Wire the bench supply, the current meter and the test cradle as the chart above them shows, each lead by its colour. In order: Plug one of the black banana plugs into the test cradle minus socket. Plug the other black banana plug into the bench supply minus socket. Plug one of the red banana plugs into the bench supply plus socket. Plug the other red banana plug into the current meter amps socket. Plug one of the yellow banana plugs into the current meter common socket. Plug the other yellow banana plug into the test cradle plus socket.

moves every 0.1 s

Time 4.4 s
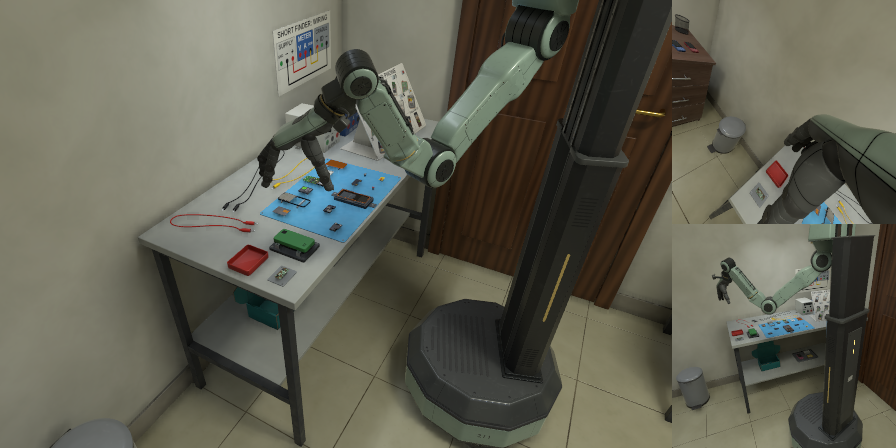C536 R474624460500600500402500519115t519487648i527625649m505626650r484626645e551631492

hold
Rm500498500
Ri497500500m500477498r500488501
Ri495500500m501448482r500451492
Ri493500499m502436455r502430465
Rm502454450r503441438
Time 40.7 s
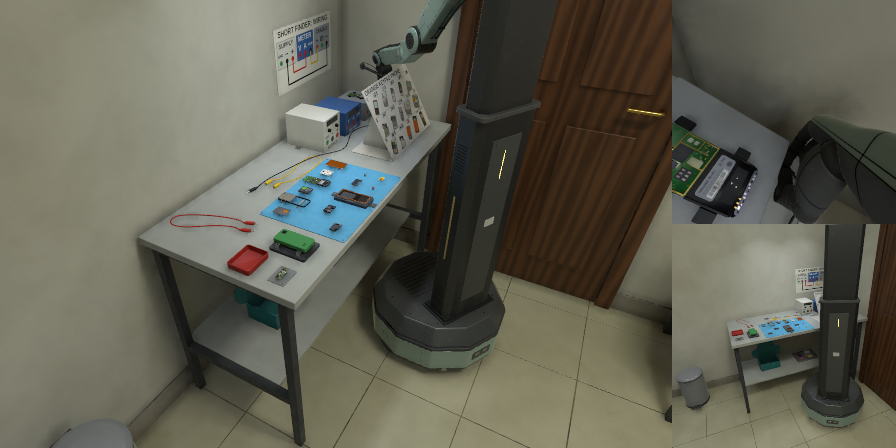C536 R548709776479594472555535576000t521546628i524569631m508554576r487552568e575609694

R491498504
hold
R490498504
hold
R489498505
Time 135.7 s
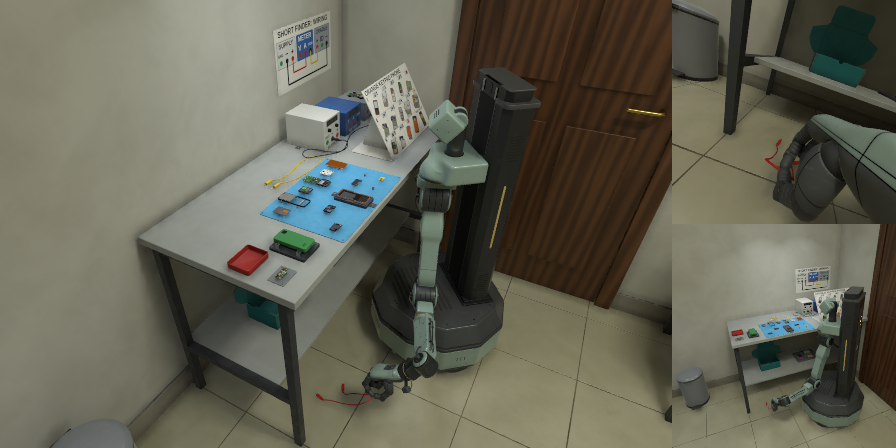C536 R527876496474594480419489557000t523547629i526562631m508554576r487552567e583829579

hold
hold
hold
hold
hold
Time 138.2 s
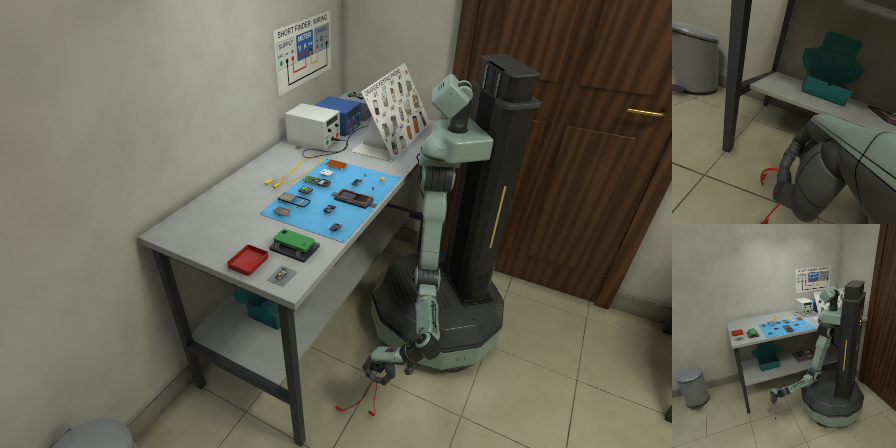C536 R527851496474594480419489557000t523547629i526562631m508554576r487552567e583806579

R500481500e500480500
R500481500e500480500
R500479500e500480500
R500480500e500480500
R500479500e500480500
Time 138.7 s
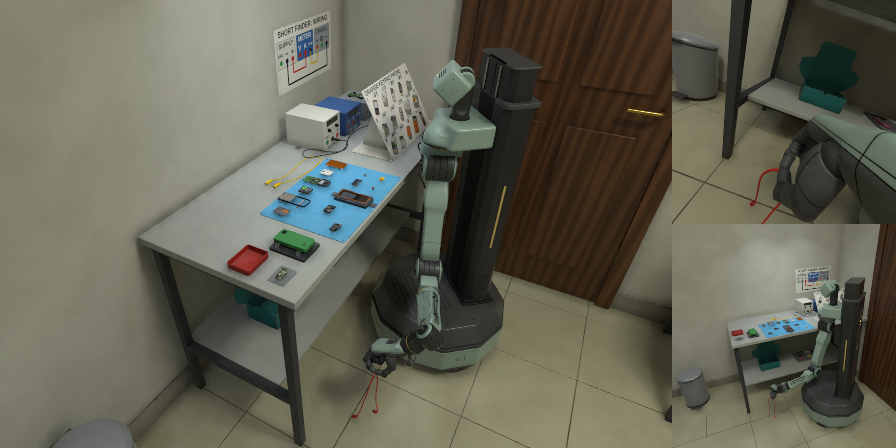C536 R527841496474594480419489557000t523547629i526562631m508554576r487552567e583795578

R500480500e500480500
R500481500e500480500
R500481501e500480500
R500479500e500480500
R500479500e500480500
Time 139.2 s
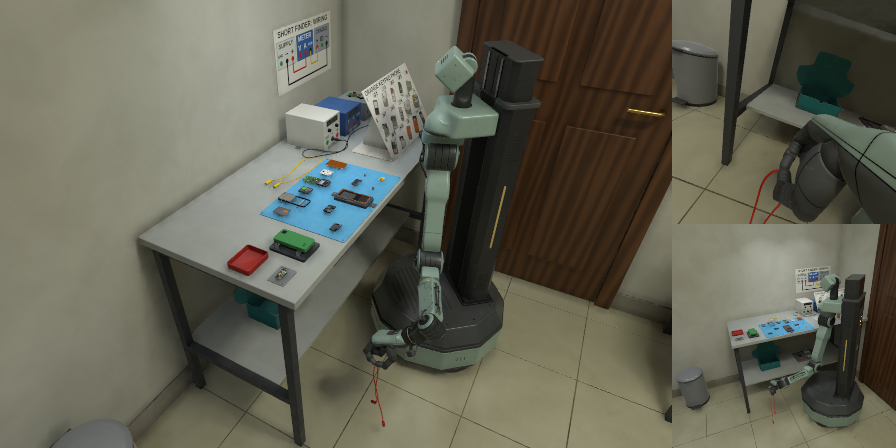C536 R527828496474594480419489557000t523547629i526562631m508554576r487552567e583783579

R500480500e500480500
R500481500e500480500
R500481500e500480500
R500479500e500480500
R500479500e500480500
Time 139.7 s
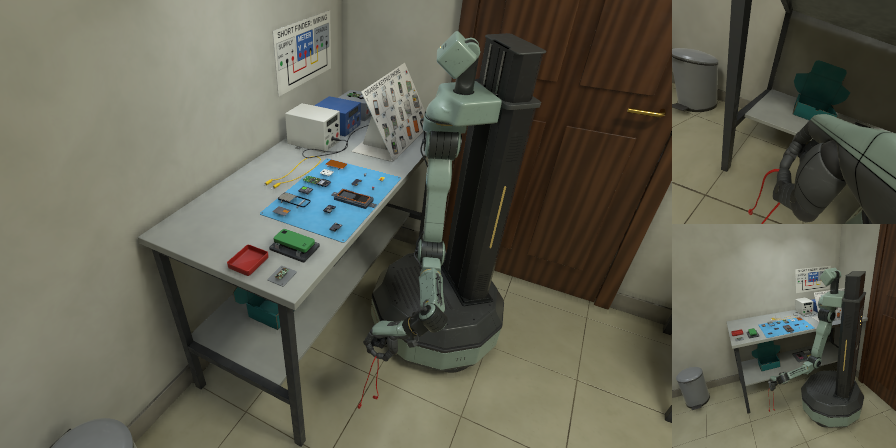C536 R527817496474594480419489557000t523547629i526562631m508554576r487552567e583772579

R500481500e500480500
R500480500e500480500
R500480500e500480500
R500479500e500480500
R500481500e500480500
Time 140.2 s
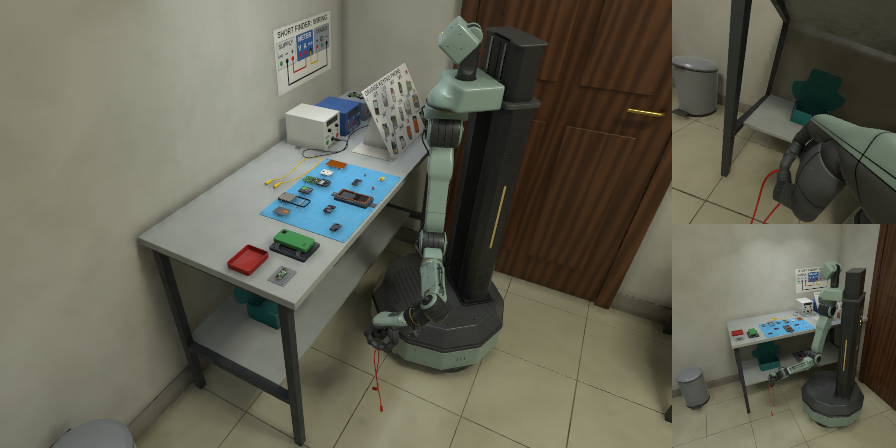C536 R527806496474594480419489557000t523547629i526562631m508554576r487552567e583761579

R500481500e500480500
R500480500e500480500
R500478500e500480500
R500479500e500480500
R500480500e500480500
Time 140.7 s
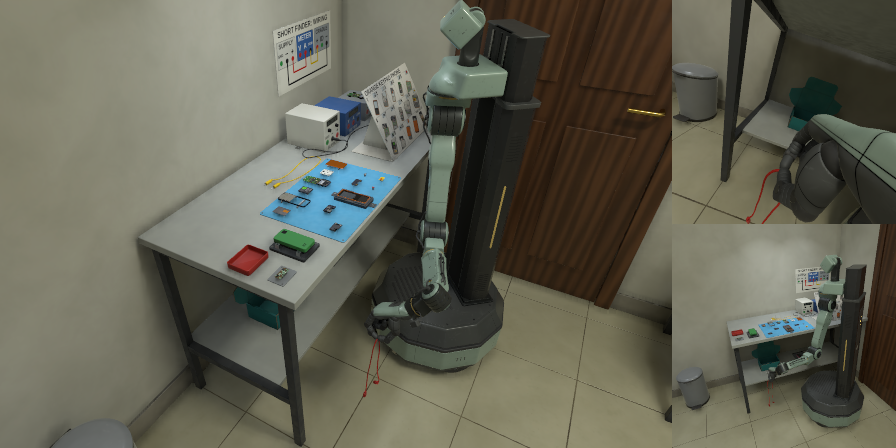C536 R527795496474594480419489557000t523547629i526562631m508554576r487552567e583750578

R500481500e500480500
R500480500e500480500
R500479501e500480500
R500480501e500480500
R500481500e500480500
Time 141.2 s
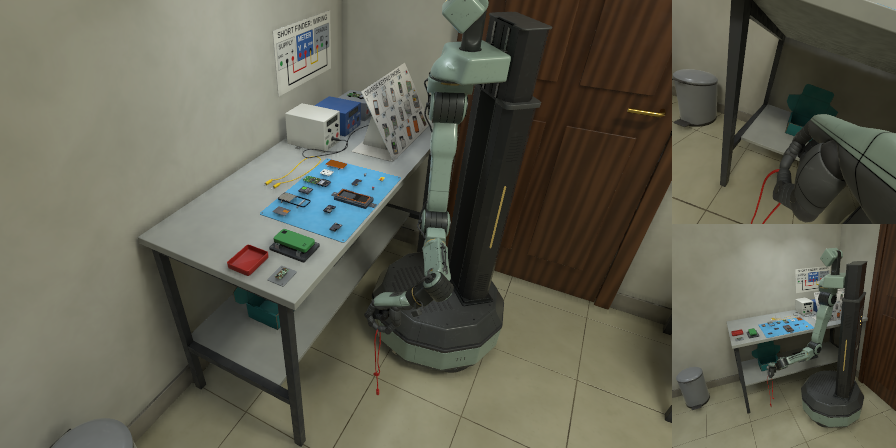C536 R527785496474594480419489557000t523547629i526562631m508554576r487552567e583738579

R500482500e500480500
R500484500e500480500
R500488500e500483500
R500492500e500489500
R500495500e500495500
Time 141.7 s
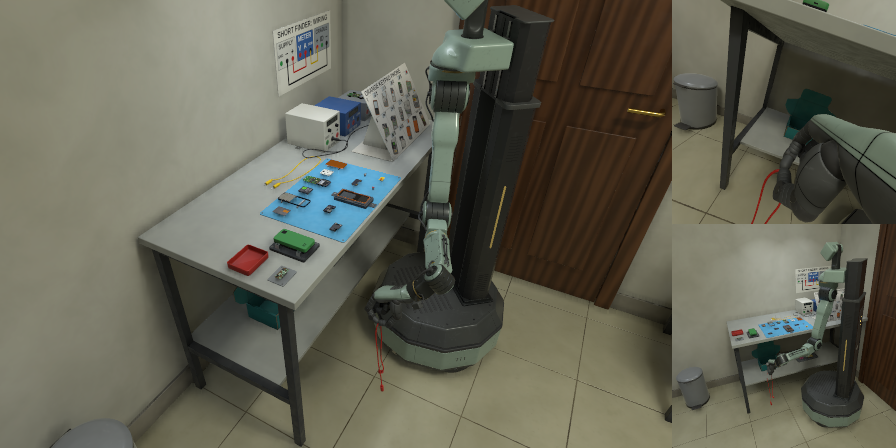C536 R527777496474594480419489557000t523547629i526562631m508554576r487552567e583729579

R500497500
hold
hold
hold
hold
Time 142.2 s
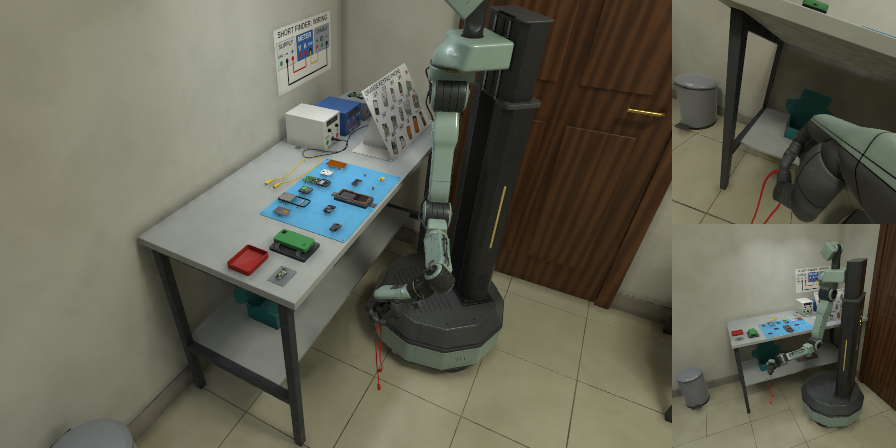C536 R527777496474594480419489557000t523547629i526562631m508554576r487552567e583729579

hold
R500499500
R500496500e500496500
R500490500e500490500
R500484500e500484500
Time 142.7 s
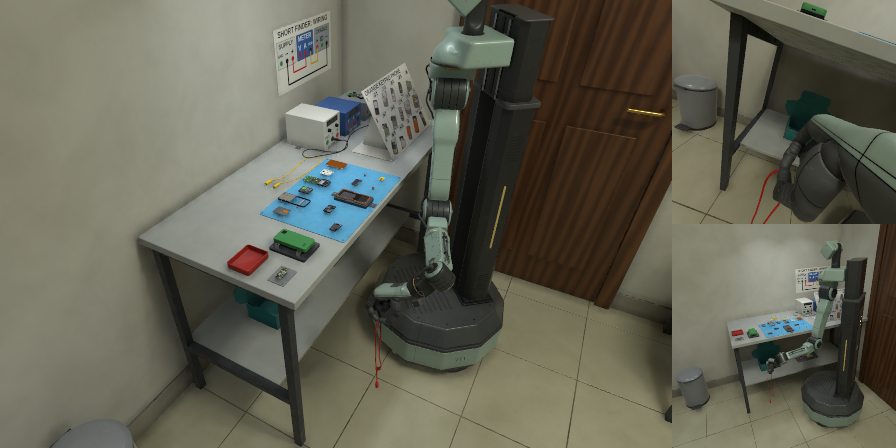C536 R527775496474594480419489557000t523547629i526562631m508554576r487552567e583727579

R500479500e500481500
R500475500e500480500
R500476500e500480500
R500477500e500480500
R500479500e500480500
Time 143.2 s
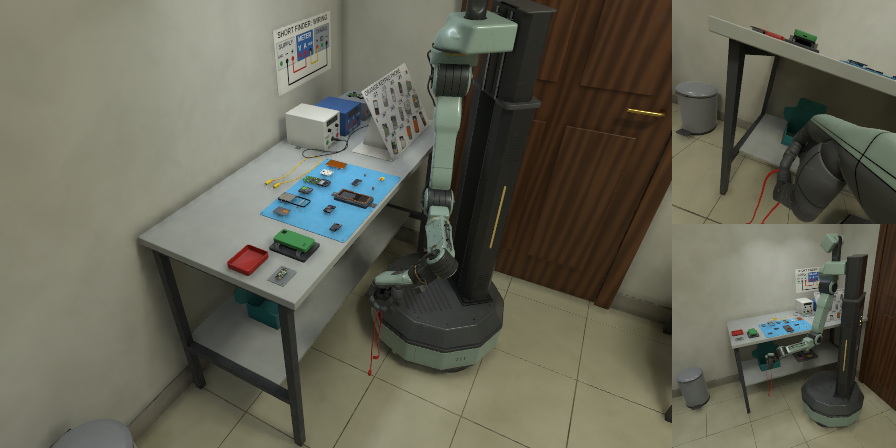C536 R527762496474594480419489557000t523547629i526562631m508554576r487552567e583716579

R500481500e500480500
R500481500e500480500
R500480500e500480500
R500479500e500480500
R500480501e500480500
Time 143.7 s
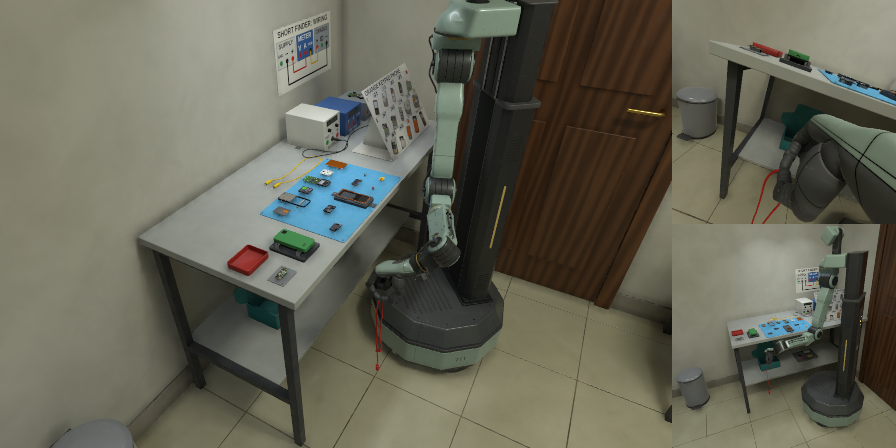C536 R527750496474594480419489557000t523547629i526562631m508554576r487552567e583705579

R500479501e500480500
R500480500e500480500
R500480500e500480500
R500481500e500480500
R500481500e500480500
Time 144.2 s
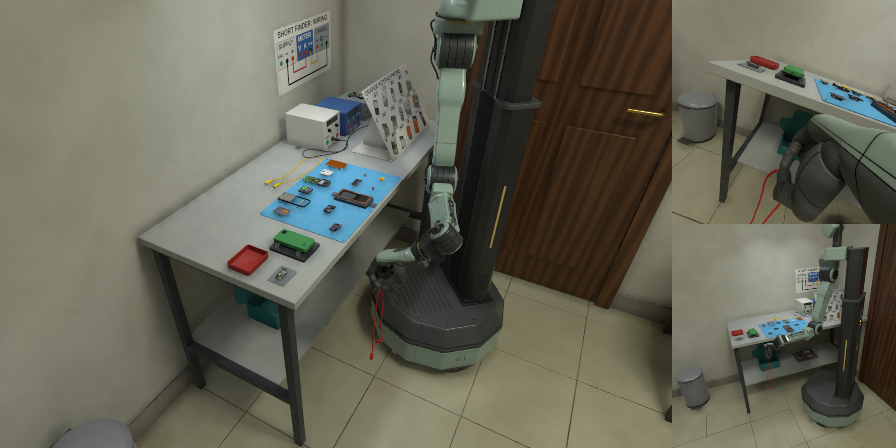C536 R527739496474594480419489557000t523547629i526562631m508554576r487552567e583693579

R500484500e500480500
R500489500e500483500
R500495500
hold
hold
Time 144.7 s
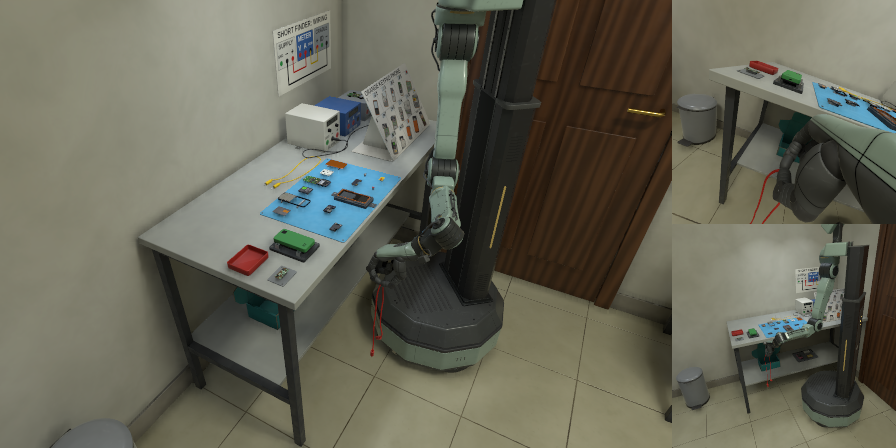C536 R527735496474594480419489557000t523547629i526562631m508554576r487552567e583687579

hold
hold
hold
hold
hold
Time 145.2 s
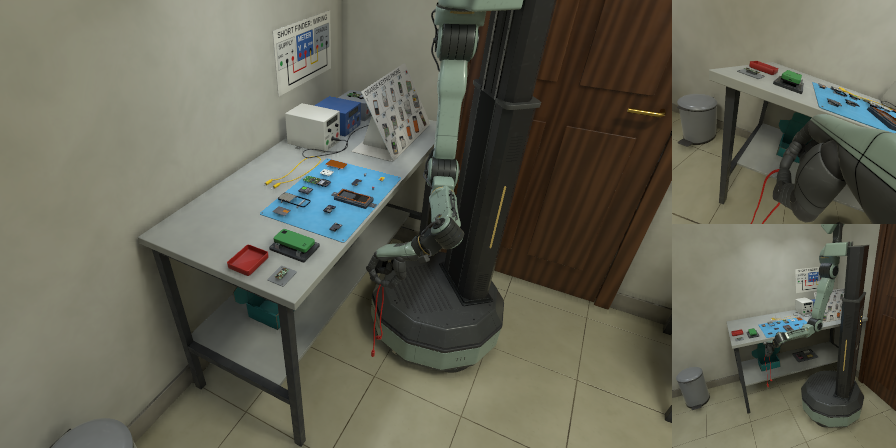C536 R527735496474594480419489557000t523547629i526562631m508554576r487552567e583687579

hold
hold
hold
hold
R500496500
R499493499500499500500
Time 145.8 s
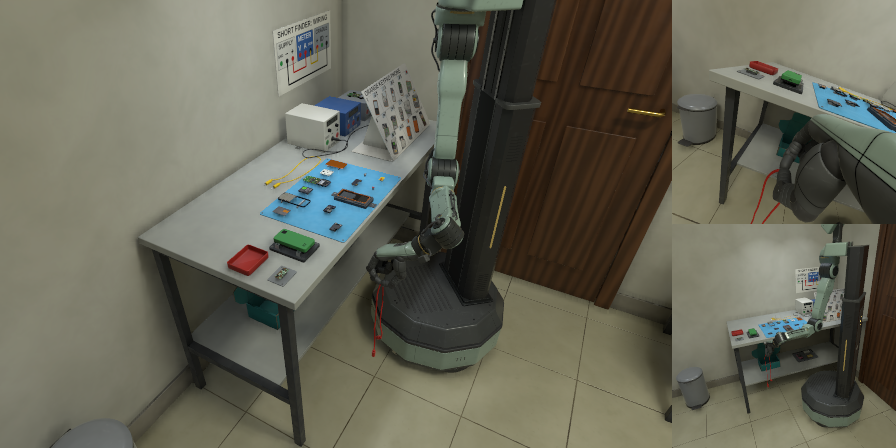C536 R527734496474594480419489557000t523547629i526562631m508554576r487552567e583687579

R498487498500499501500
R498482497499499502500
R497476496499499502500
R496471496499498502500
R495464494499497503500
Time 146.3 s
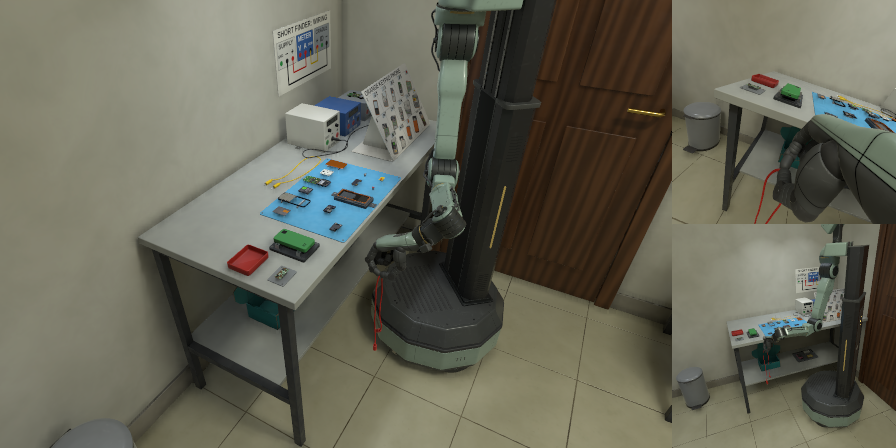C536 R525723494472593478417488555000t523547629i526562631m508554576r487552567e582686578

R494459494499498503500
R494454493499497503500
R493449492499497504500
R492444491498497505500
R492441491498497505500
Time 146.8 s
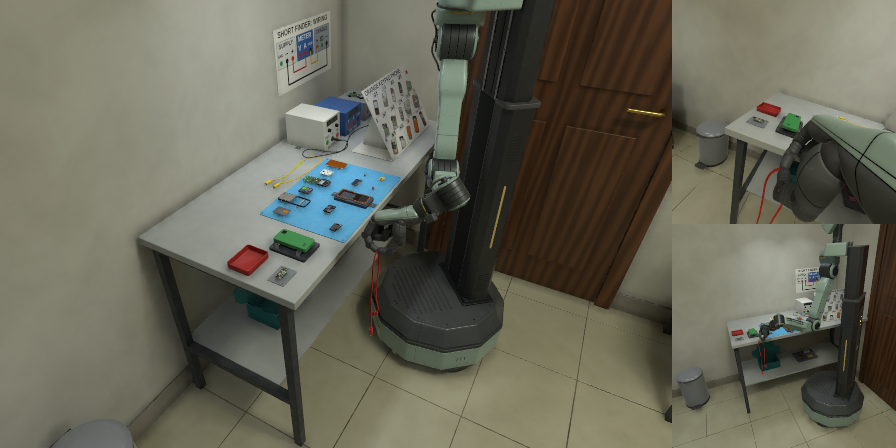C536 R521696490467591474415483550000t523547629i526562631m508554576r487552567e581684572

R492439491498497504500
R492439492498497504500
R492440493499497505500
R492440493499498505500
R492439494499498504500
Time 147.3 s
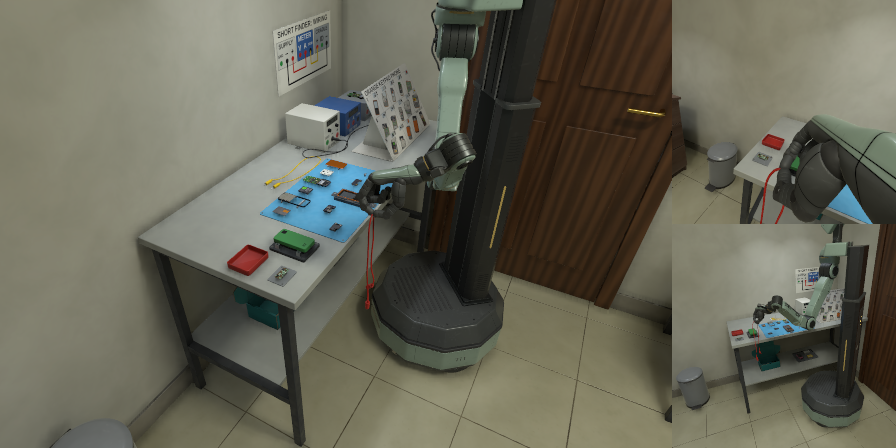C536 R516661485461587469414478546000t523547629i526562631m508554576r487552567e578676558

R491440495499498504500
R490441496499499504500
R489443497499500504500
R486447500499501504500
R483453504499501503500
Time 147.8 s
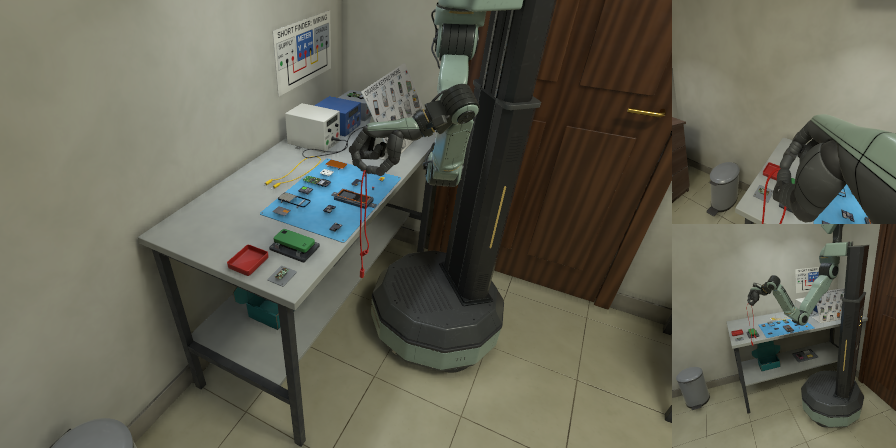C536 R510629484456584468415473545000t523547629i526562631m508554576r487552567e573661541

R479459507500501503500
R474464510500502503500
R470470513501503502500
R467475517501503501500
R463481520501504501500
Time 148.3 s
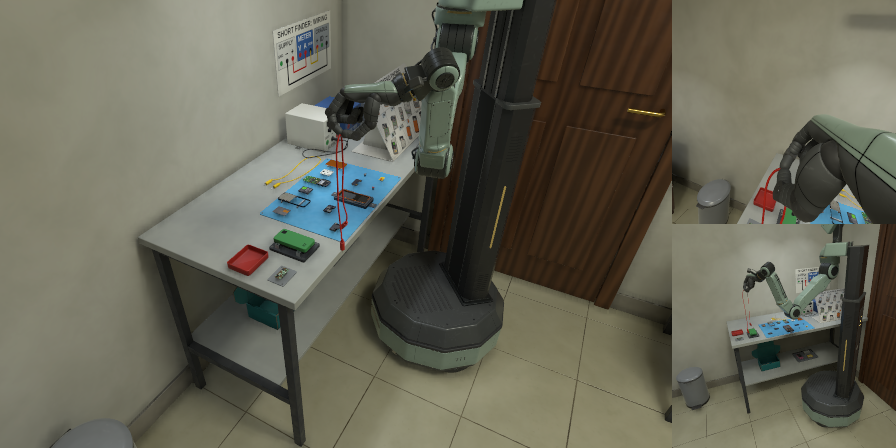C536 R495610490452582470418469548000t523547629i526562631m508554576r487552567e562650535

R459486523501505501500
R455491525502505501500
R453495527502506500500
R452498529502506500500
R452499529502506500500
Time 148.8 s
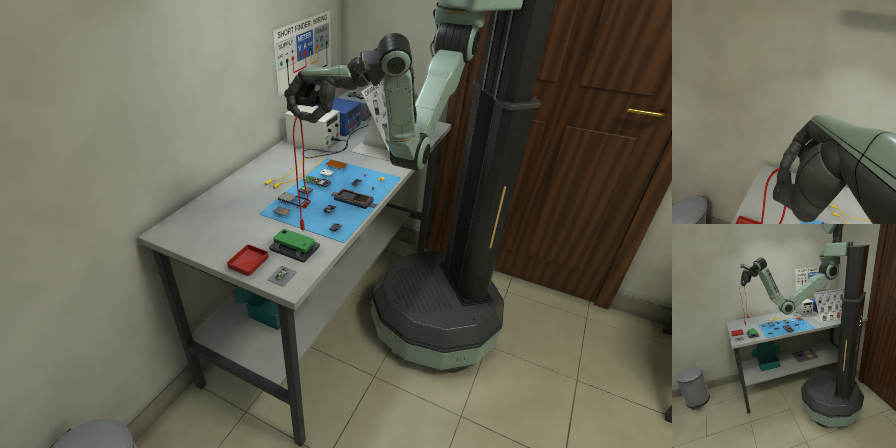C536 R470606505449583479423467555000t523547629i526562631m508554576r487552567e545645539

R453500529502507500500
R455502527502507500500
R456504526502507500500
R458506526502507500500
R459508525502507500500
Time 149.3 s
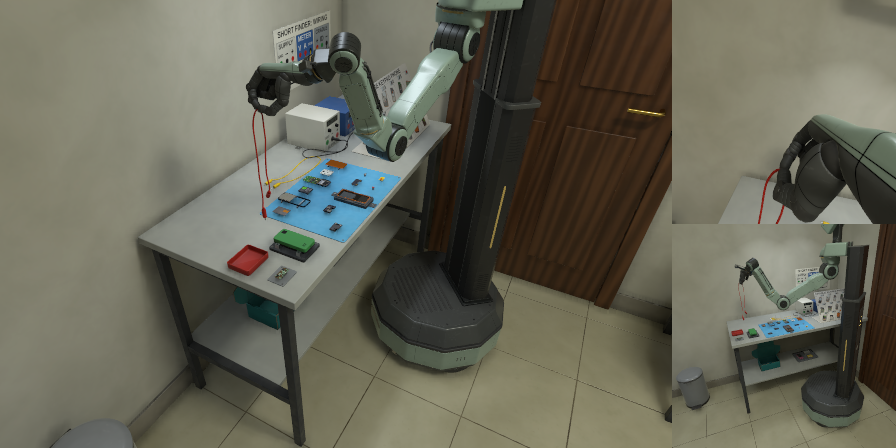C536 R444608520448585489431466564000t523547629i526562631m508554576r487552567e530642547

R461510524502507499500
R462512524502508499500
R464514523503508499500
R467514520503508500500
R470514518502508500500
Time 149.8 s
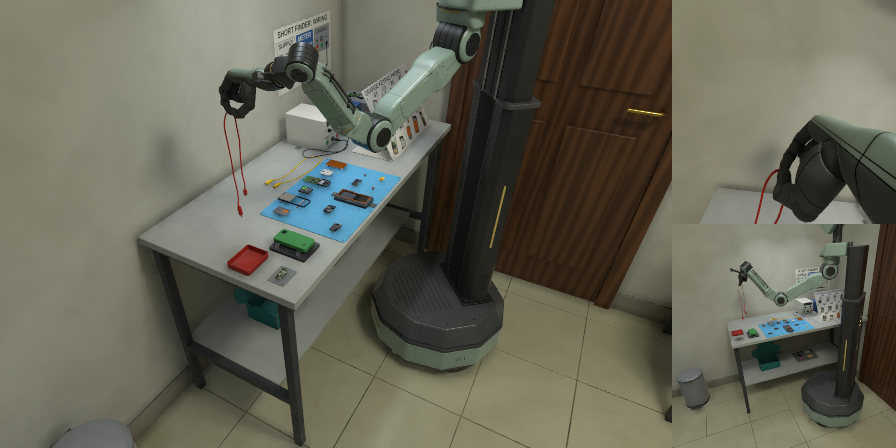C536 R423615534450586501440464572000t523547629i526562631m508554576r487552567e520638555

R474513517501507500500
R477513515501506499500
R480510513502505499500
R483508511502504500500
R487507509501503500500
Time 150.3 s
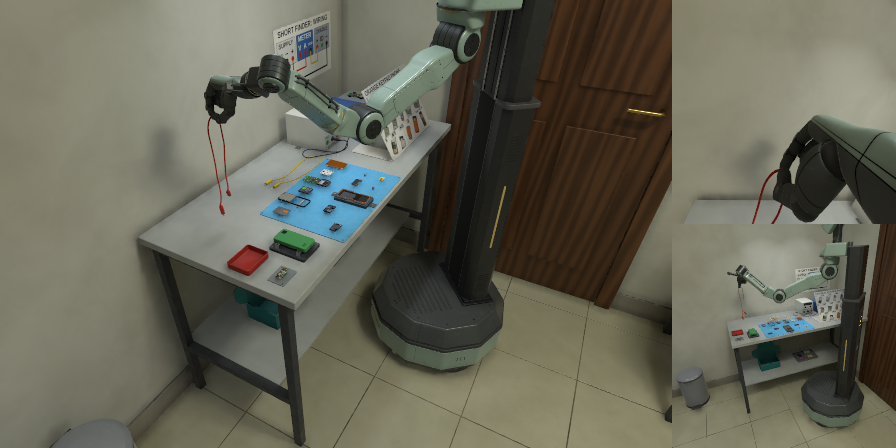C536 R411621543452587510448463577000t523547629i526562631m508554576r487552567e514634558

R490506507500503500500
R492503505500502500500
R495502503500501500500
R498501501
hold
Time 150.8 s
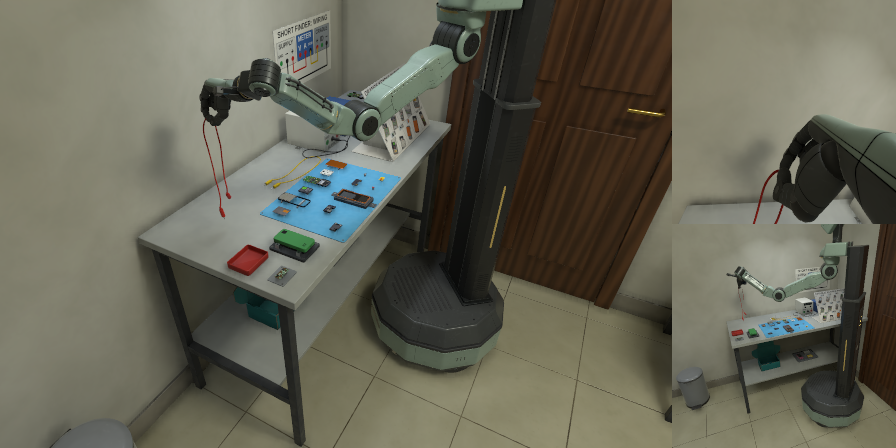C536 R407623545452587511450463578000t523547629i526562631m508554576r487552567e512632560

hold
hold
hold
hold
hold
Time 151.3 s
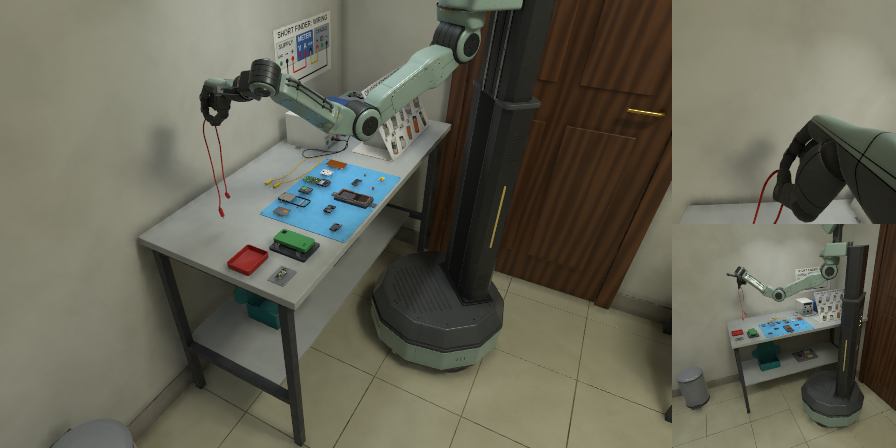C536 R407623545452587511450463578000t523547629i526562631m508554576r487552567e512632560

hold
hold
hold
hold
hold
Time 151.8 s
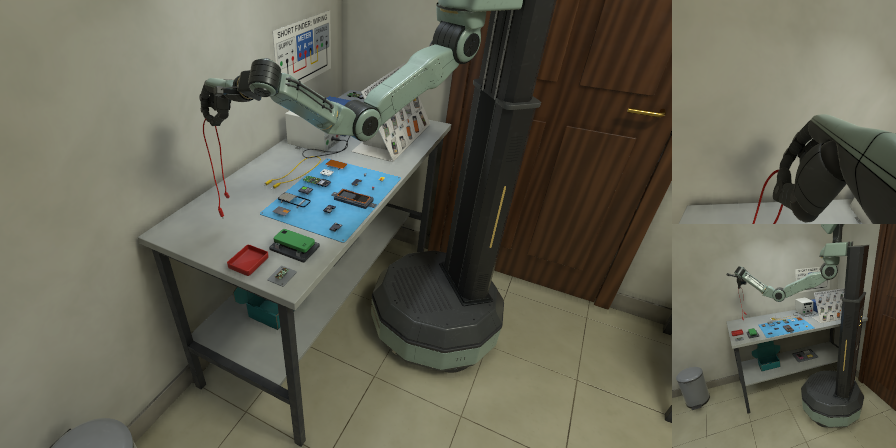C536 R407623545452587511450463578000t523547629i526562631m508554576r487552567e512632560

hold
R499500502
R498501505
R496502509500501500500
R494503513
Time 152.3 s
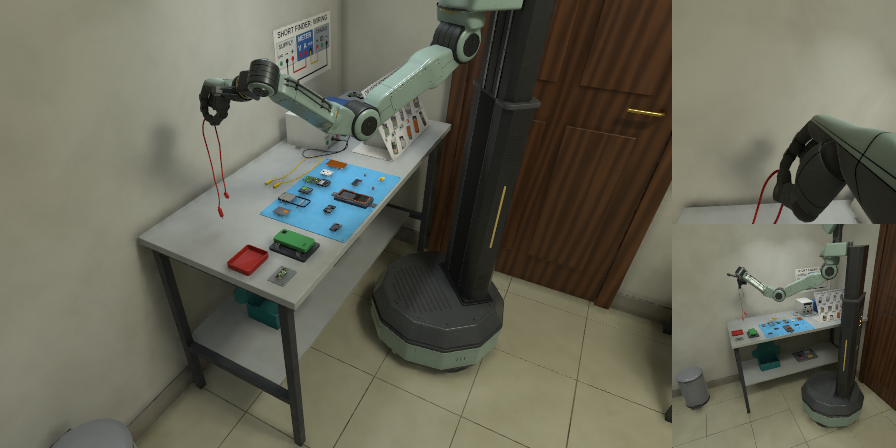C536 R406624547453587512451463579000t523547629i526562631m508554576r487552567e511632561

R493504516499501499500
R492507520
R491510523499501499500
R491513526498502499500
R492516530498502498500
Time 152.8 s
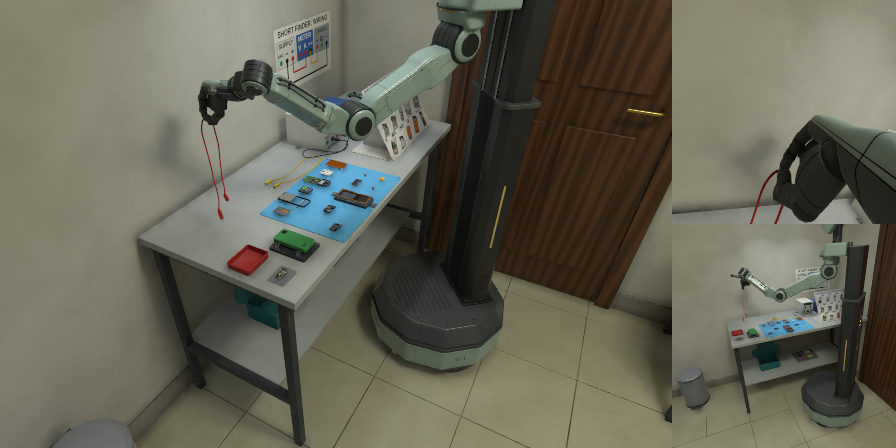C536 R401630560455589511452466581000t523547629i526562631m508554576r487552567e509635567

R492520533498502498500
R493524535498503498500
R495527537498503497500
R498529537498503497500
R501532536497504496500
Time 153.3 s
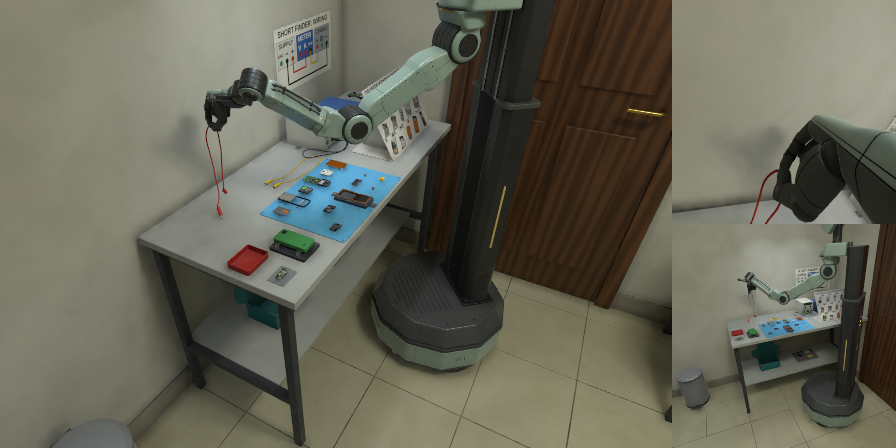C536 R398643578460591509454471584000t523547629i526562631m508554576r487552567e508643579

R504534534497504496500
R507535533498504496500
R509537533498504496500
R510536533498505496500
R512537532498505496500
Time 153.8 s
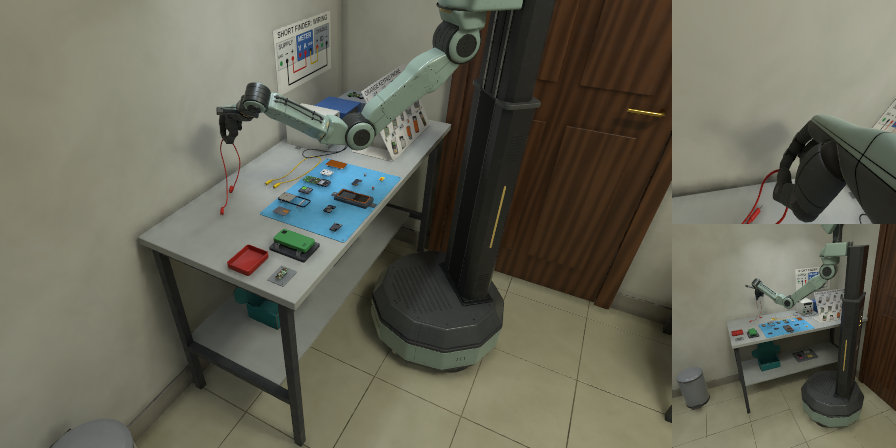C536 R403665599468595507460480589000t523547629i526562631m508554576r487552567e511654590

R513536532498505496500
R515535532498505496500
R516534532498505497500
R517533532498506497500
R517532532498506496500
